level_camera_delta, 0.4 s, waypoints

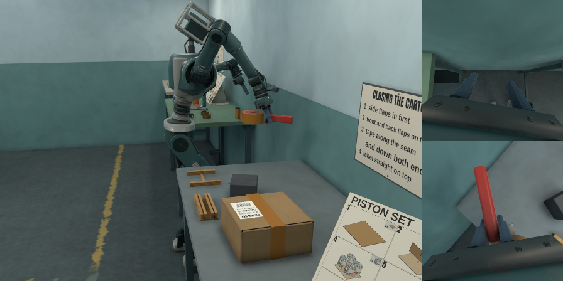R 289 406 1736, 36 92 -18, -44 -1 -90, 22. L 235 375 2435, 49 87 -2, -4 -1 -100, 66. Base. Camera 667, 0 28 96, 100 1 0

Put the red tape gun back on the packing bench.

R497498500500500501478 L498499500500500500500 B546499500
